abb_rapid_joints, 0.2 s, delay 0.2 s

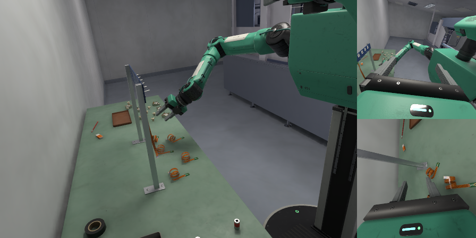R joints 41 83 -69 117 12 -66 -20, 538 -562 152, 63 -50 -59, -71 -9 -69, 52. L joints 65 29 -26 115 -46 70 -26, 397 48 610, -43 -90 -11, -90 43 -1, 110. Torso joints 705. Camera 915 474 596, -38 -84 -39, -89 45 -11
T_ROB_R: MoveAbsJ [40.8,83.2,-68.9,117.4,12.4,-65.7,-20.5], vmax, fine, tool0;
T_ROB_R: g_MoveTo 51.5;
T_ROB_L: MoveAbsJ [65.1,28.9,-26.0,115.4,-45.9,70.3,-25.8], vmax, fine, tool0;
T_ROB_L: g_MoveTo 110.0;
Set_torso [705.1];

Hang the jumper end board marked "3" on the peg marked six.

T_ROB_R: MoveAbsJ [42.4,80.3,-70.5,107.3,23.1,-58.6,-14.0], vmax, fine, tool0;
T_ROB_R: g_MoveTo 54.5;
T_ROB_L: MoveAbsJ [65.2,28.9,-26.0,115.4,-45.8,70.4,-25.7], vmax, fine, tool0;
Set_torso [704.3];
